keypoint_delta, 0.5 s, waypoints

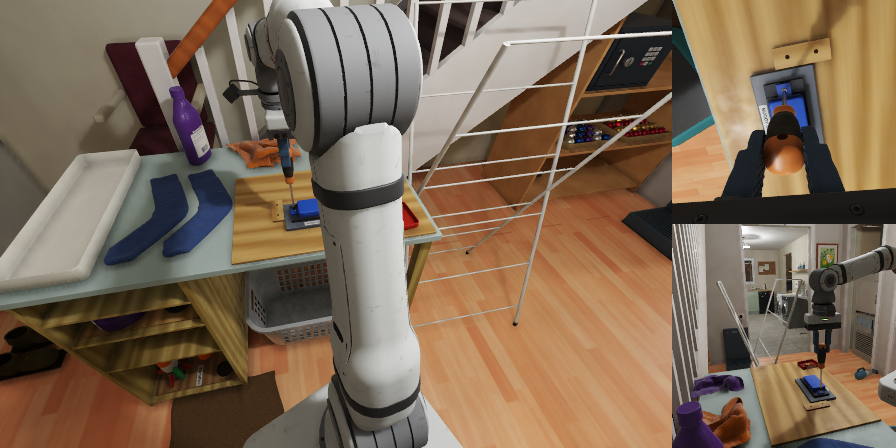R -113 370 590, 1 100 0, -10 0 100, 27. Camera 567, 0 70 71, 100 0 0

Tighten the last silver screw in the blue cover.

R500496500527499524474500473
